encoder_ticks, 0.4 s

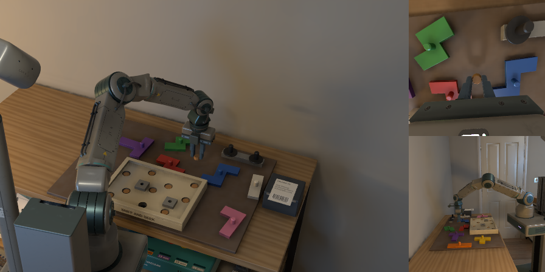R joints -12 61 -49 81 50 60 -39, 640 -175 61, 1 0 -100, -15 -99 0, 22. Torso joints 539. Base. Camera -980 -472 1363, 79 14 -59, 21 -98 6
1916,2738,1486,2974,2612,2735,1604,22,539,0,0,2048

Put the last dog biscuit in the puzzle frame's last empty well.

1805,2613,1441,3209,2603,2666,1543,18,538,0,0,2048
